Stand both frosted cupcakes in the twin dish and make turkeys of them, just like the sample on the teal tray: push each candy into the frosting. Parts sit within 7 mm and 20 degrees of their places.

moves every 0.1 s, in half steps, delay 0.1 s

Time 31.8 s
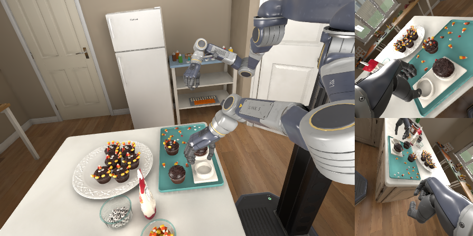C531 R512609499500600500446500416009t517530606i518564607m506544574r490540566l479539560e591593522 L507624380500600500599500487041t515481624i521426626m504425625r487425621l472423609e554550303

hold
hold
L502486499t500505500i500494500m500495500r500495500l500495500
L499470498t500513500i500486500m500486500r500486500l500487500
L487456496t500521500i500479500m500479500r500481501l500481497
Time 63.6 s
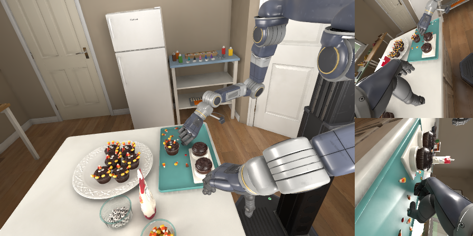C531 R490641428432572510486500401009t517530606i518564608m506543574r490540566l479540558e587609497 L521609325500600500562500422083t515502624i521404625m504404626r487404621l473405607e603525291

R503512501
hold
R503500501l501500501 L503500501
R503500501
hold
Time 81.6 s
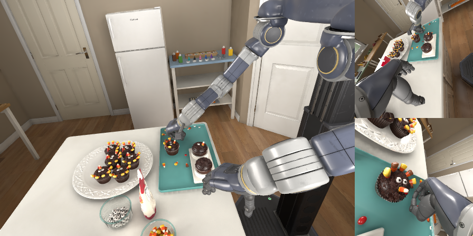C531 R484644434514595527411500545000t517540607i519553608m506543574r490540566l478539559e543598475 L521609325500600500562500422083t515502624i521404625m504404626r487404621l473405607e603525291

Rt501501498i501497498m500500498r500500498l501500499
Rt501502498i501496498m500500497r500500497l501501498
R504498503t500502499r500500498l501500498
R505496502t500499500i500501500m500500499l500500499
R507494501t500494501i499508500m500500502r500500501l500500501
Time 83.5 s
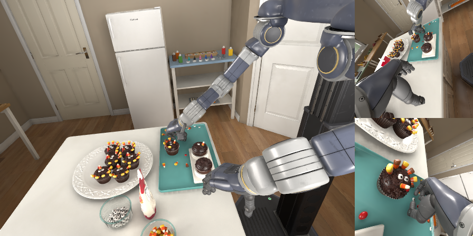C531 R485645434512595528408500540009t518530606i518564608m506543574r490540566l479539560e545599477 L521609325500600500562500422083t515502624i521404625m504404626r487404621l473405607e603525291

R502500504
hold
hold
hold
R497506504t500504500i501496500
R497512506i501495500
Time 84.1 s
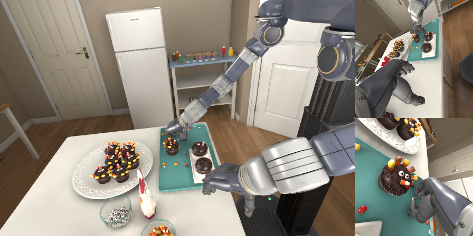C531 R485645435511595529407500536009t518530606i518564608m506543574r490540566l479539560e545599478 L521609325500600500562500422083t515502624i521404625m504404626r487404622l473405607e603525291

R498510505t500504500
Ri500496501
Ri500496501
Rt500501500i500496501
Rt500502500i500496501
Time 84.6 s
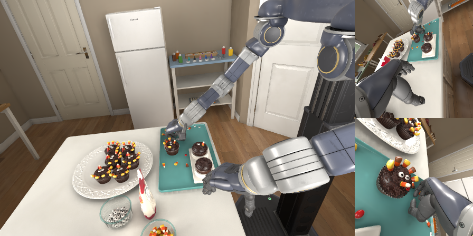C531 R484646435511595529407500536001t518535606i518558607m506543574r490540566l479539560e545599478 L521609325500600500562500422083t515502624i521404625m504404626r487404621l473405607e603525291

Rt500503500i500496501
R505502502t500503500i500496501
R505498502t500503500i501496500
R505490502i501496500
R504484503t500503500i500497500
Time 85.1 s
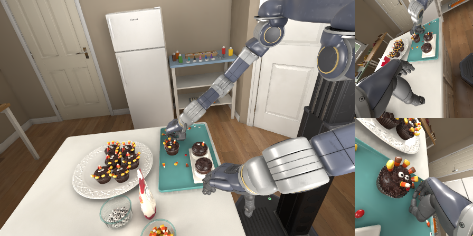C531 R484645435511595529407500536000t518538606i519553608m506543574r490540566l479539560e545599478 L521609325500600500562500422083t515502624i521404625m504404626r487404621l473405607e603525291

Rt500504500
R503494501t500504500i500499500
R503498501t500501499i500497499m500500499r500500499l500500499
Rt501502498i501496498m500500497r500500497l500500498
Ri501497498m500500498r500500498
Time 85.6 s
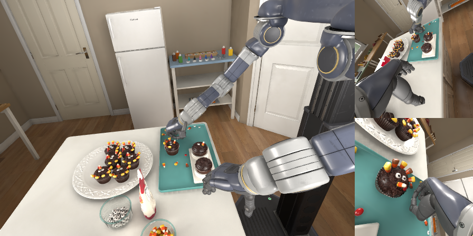C531 R484643435511595529407500536000t518540606i519551608m506543573r490540565l478539558e545599478 L521609325500600500562500422083t515502624i521404625m504404626r487404621l473405607e603525291

R501496502t500499499i500501499
R501492502t500494501i499508500m500500501r500500501l500500501
Rt500490501i498512500m500500502r500500502
R504496503i498511500
hold
Rt500498499
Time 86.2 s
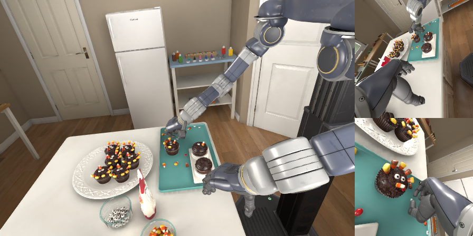C531 R484642435511595529407500536007t518531607i518563608m506543574r490540566l478539559e545599478 L521609325500600500562500422083t515502624i521404625m504404626r487404621l473405607e603525291

R502498504t500497499i500504500
R501484506498498501500t499489501i499511500
R498468513494494501500t497485506i497519508e497494520
R491460530486488498500t497483513i497523517
R486462550478480496500t499484516
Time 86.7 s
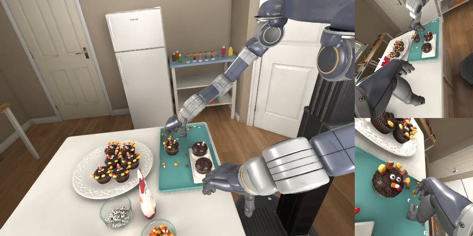C531 R483638437510596526406501533027t516518610i516578613m506543574r490540566l478539559e546598483 L521609325500600501562500422083t515502624i521404625m504404626r487404621l473405607e603525291

R479470567470474495500t500488512
R475480576467470493500t502494505
R476496567469472493500t500498501i501499501
R483512550477478494500t501499500e530502536
R492524527487488498500t499499500
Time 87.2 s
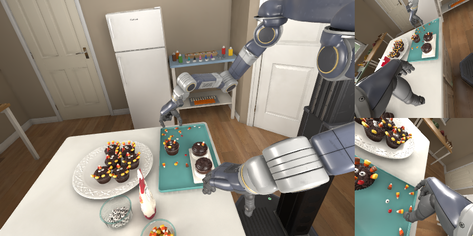C531 R477634453513599503401513507047t516505624i515590625m506543574r490540566l478539559e557601497 L521609325500600500562500422083t515502624i521404625m504404626r487404621l473405607e603525291

R497524511496496500500t499499500
R501516502
R503504501500500500500
R504500503
hold
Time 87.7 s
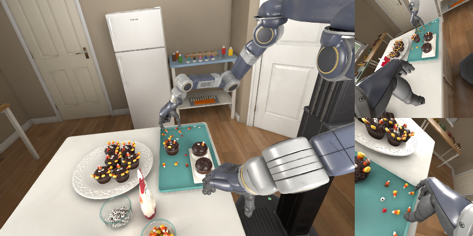C531 R476638455514599500401514503048t515504624i515590625m506543574r490540566l478539559e559601498 L521609325500600500562500422083t515502624i521404625m504404626r487404621l473405607e603525291

hold
hold
R503508501
R503516501
R504512500
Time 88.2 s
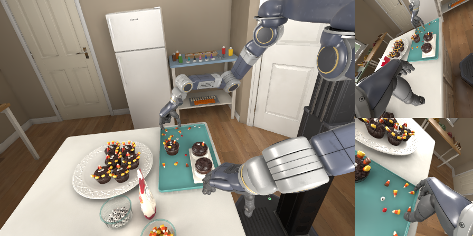C531 R476639455514599500401514503048t515504624i515590625m506543574r490540566l478539559e560602498 L521609325500600500562500422083t515502624i521404625m504404626r487404621l473405607e603525291

R506504499
R516500496
R526500493
R531500490
R533500490
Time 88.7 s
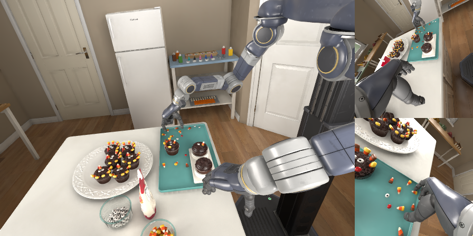C531 R481640453513599500401513503048t515504624i515590625m506543574r490540566l478539559e563604496 L521609325500600500562500422083t515502624i521404625m504404626r487404621l473405607e603525291

R533500490
R531498490
R521492496
R509486500
hold
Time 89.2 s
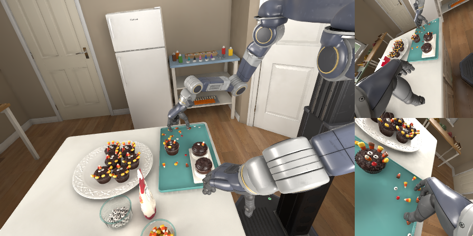C531 R487638451514599500401514503048t515504624i515590625m506543574r490540566l478539559e567606495 L521609325500600500562500422083t515502624i521404625m504404626r487404621l473405607e603525291

R501496502
hold
hold
R502484495504502503500t500501499i500497496e483492507
R501474484511506503500t501506493i501488482
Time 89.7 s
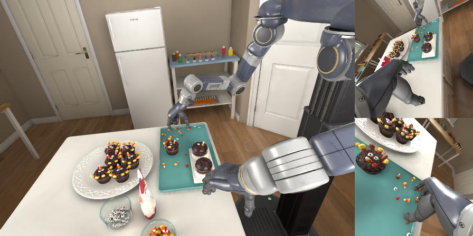C531 R487637450513599501401513504047t515504624i515589625m506543574r490540566l478539559e566606495 L521609325500600500562500422083t515502624i521404625m504404626r487404621l473405607e603525291

R498486462524512508500t501511485
R494506442535516511500t501510484i501491487
R494524437537516510500t500510488i501491496
R495532446532514510500t501511495i501489500
R499534469520508508500t501510498i501489500
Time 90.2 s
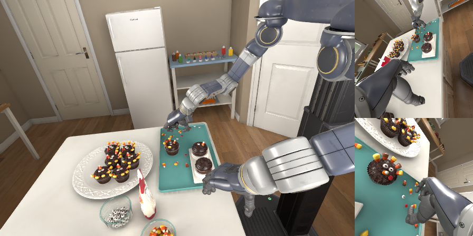C531 R485639438507596527402502519023t516519607i517571608m506543574r490540566l478539559e550601485 L521609325500600500562500422083t515502624i521404625m504404626r487404621l473405607e603525291

R502532490508504503500t501510499i500495500
R503520501t500501500i500499499
Rt499497499i500499499m500500498r500500498l501500499
Rt500499500i500498500m500500501r499500500l501500501
Rt500503500m500500501
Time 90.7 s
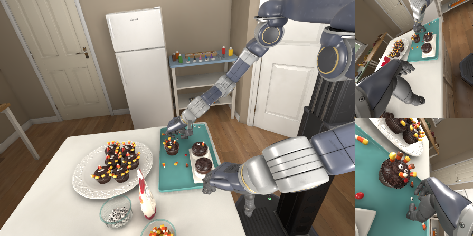C531 R485644436506595530402500521015t517524606i518565607m506543573r490540565l479539559e549601482 L521609325500600500562500422083t515502624i521404625m504404626r487404621l473405607e603525291

Rm500500501r500500501l500500501
Rt500502500
Rt500501499i500498499m500500498r500500499l500500499
Rt500502500i500500499m500501500r499500500l501500500
R502500504t500501499i500498499r500500499l500500499
R499506503t500504501i500496501m500500501r500500501l500500501
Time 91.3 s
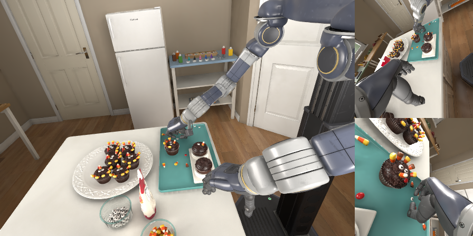C531 R485644436506595530402500521009t517529606i518563607m506544574r490540566l479539559e550601482 L521609325500600500562500422083t515502624i521404625m504404626r487404621l473405607e603525291

R497512504t500504500
R498510501i500496501
Rt501503500i501495500
Ri501495500
Rt500503500i500495500
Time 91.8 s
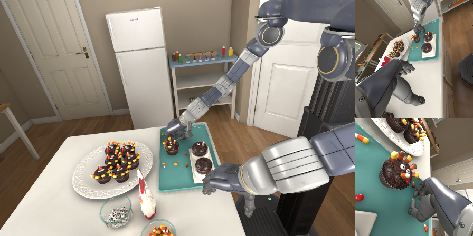C531 R484646436506595530402500521001t518534607i519556608m506543574r490540567l479539560e550601482 L521609325500600500562500422083t515502624i521404625m504404626r487404621l473405607e603525291

R502502504t500503500i500495500
Rt500500499i500499499r500500499l500500499
R504498503t500501498m500500498r500500497l500500498
R504494503i500499498m500500497l501500497
R502486504t500503498i500497499m500500497r500500497
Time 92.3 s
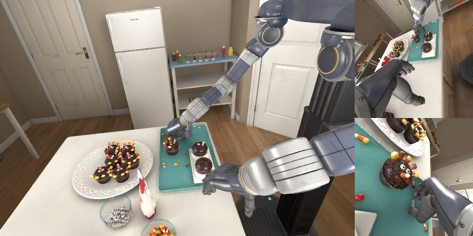C531 R484645436507595530402500521000t518534606i519556607m506543572r490540564l478539558e549601482 L521609325500600500562500422083t515502624i521404625m504404626r487404621l473405607e603525291

R502482504t500503499m500500497r500500497l501501497e491492505
R501486502m500500497
Rt500502499r500501498
hold
hold
R504482500
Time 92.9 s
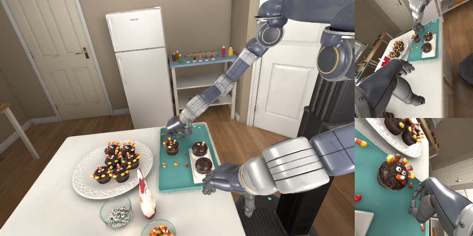C531 R484643436506595530402500521000t518534606i519555608m507543569r490541561l479540555e548600483 L521609325500600500562500422083t515502624i521404625m504404626r487404621l473405607e603525291

R508464494500498500500
R518448479500496500500
R528440463500494500500
R540438443500490500500
R552444423503488501500e468480456
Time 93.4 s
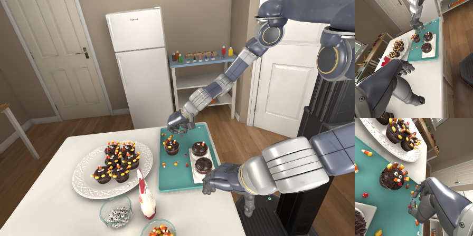C531 R488631430505595531402500517000t518534606i519555608m507543569r490541561l479540555e544598479 L521609325500600500562500422083t515502624i521404625m504404626r487404621l473405607e603525291

R562456411503486501500e469480444
R563472409502486499500e477484435
R559492415500486500500e490490438
R551508426500488500500
R536524452500492500500
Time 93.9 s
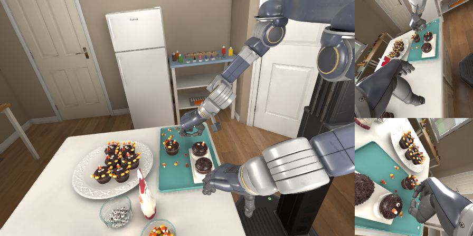C531 R504623406500595533400499504000t518534606i519555608m507543568r490541561l479540555e540594463 L521609325500600500562500422083t515502624i521404625m504404626r487404621l473405607e603525291

R519532476500496500500
R510530493
R504522498
hold
R501502502
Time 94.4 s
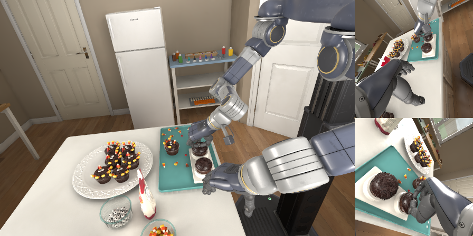C531 R507630401500594533400499502000t518534606i519555608m507543568r490541561l479540555e542596461 L521609325500600500562500422083t515502624i521404625m504404626r487404621l473405607e603525291

hold
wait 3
Lt500501500i499499500m500506499r500502500
Lt500504500i497495500m500528491r500517498l500506502
Lt500507499i495492499m501543474r501546481l503534500
Lt500508499i495492499m502541458r502553456l507554480
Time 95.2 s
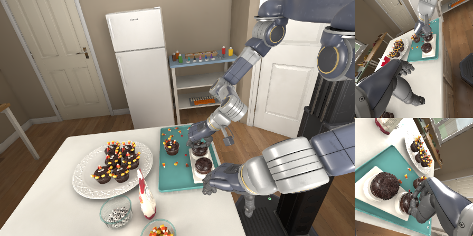C531 R507630401500594533400499502000t518534606i519555608m507543568r490541561l479540555e542596461 L521609325500600500562500422079t515505624i520401625m504422621r487414621l473410609e603525291

Lt500506499m503526459r503536450l506547454
Lr501513467l503521453
Lr501501488l500503473
Lm500501496r500500498
Lm500500498r500500498l501500498
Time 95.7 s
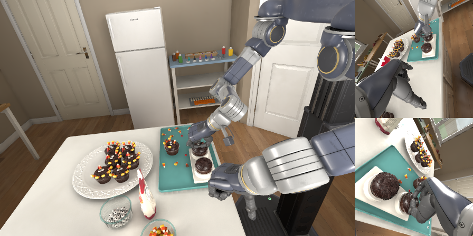C531 R507630401500594533400499502000t518534606i519555608m507543568r490541561l479540555e542596461 L521609325500600500562500422070t515512623i515396624m506457575r490460570l479462562e603525291

Rt500501500 Lt500494502i500502501r500499496l500499497
Ri500499499 Lt500485501i500511501
Rt500499500i500501500 Lt500485500i499512501
Rt500498499i500503500 Li499512496r500500499
Rt500496501i499504500 Lt500493494i500510490
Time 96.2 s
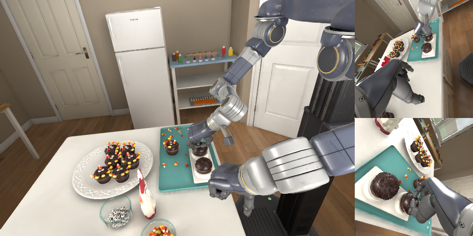C531 R507630401500594533400499502001t517533606i519556608m507543568r490541561l479540555e542596461 L521609325500600500562500422049t515496624i515409625m506457574r490460567l479461559e603525291

Rt500495501i499508500m500500502r500500502l500500502 Lt501490488i501512483
Rt500498500 Lt501489489i500506494
Rm500500502 Lt500495498i500503500m500500498r500500498l500500498
Rm500500504r500500502l500500502 Lt499500495i500501496m500499500r500500499l501500500
Rr500500502 Lt499500497i500501498m500500501
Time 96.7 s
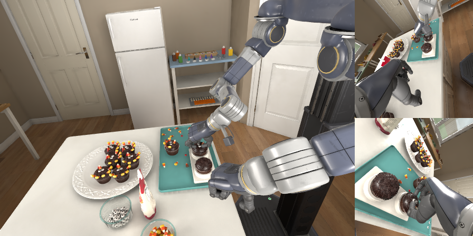C531 R507630401500594533400499502009t517530606i518564608m507543571r490541563l479540557e542596461 L521609325500600500562500422033t516486615i515421614m506456573r490460565l479461558e603525291

Rr500500502 Lt500496495i501503497m500500499r500500498l500500499
Rl500499501 Lt500499497i500499499m500500501r500500501l500500501
Rr500499501 Lt500500501i500502498m500500499r500499500l499500500
Lt500503500i500498498m500500501r500500502l500500501
Lt500501501i499500500
Lt500501498i500499499
R504498503 Lt500499500i500501500r500500499
Lt500496500i501504499m500500497r500500497l501500498
R505498502 Lt500496500
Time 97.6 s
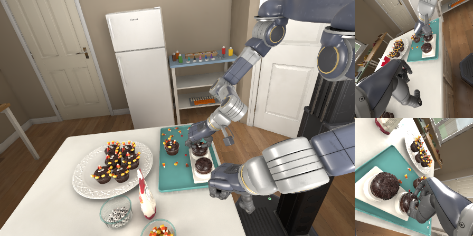C531 R507630401500594533400499502009t517530606i518564608m507543574r490540566l478539559e542596461 L521609325500600500562500422031t515485610i516422609m506456574r490460566l478461559e603525291

R504486503 Lm500500497r500500497l501499497
R500472504497498499500 Lt500502497i499497499m500500502r500500502l500500502
R486468525493496499500 Lt500503498m500500503r500500502l500500502
R471474552488494499500
R458490579484492499500e518518590 Lr500500501l500500501
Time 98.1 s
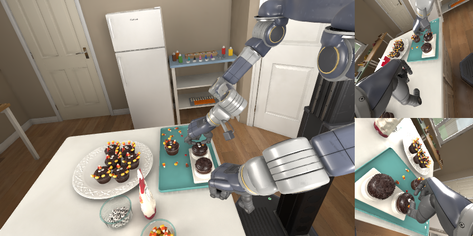C531 R505625404499596530400500500009t517530606i518564608m507543574r490540566l478539559e542597467 L521609325500600501562500422030t515484608i516422608m506456574r490460565l479461559e603525291

R447504598479490499500e540524608
R443512607477488499500e562528605
R441516608477488499500e575524592
R441522608477488499500e575520574
R442524605477488499500e567512560
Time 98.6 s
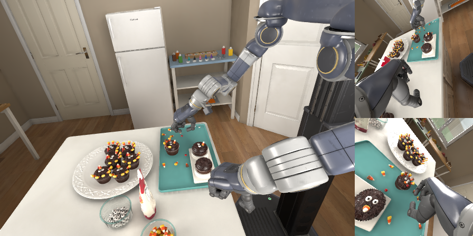C531 R490628429499600510401500489009t517530606i518564608m507543574r490540566l478539559e558603493 L521609325500600500562500422031t516485608i516421608m506456574r490460566l479461559e603525291

R442528605478490498500
R443532602478490498500
R453538588481490499500
R465540568486492498500
R480536540492496497500
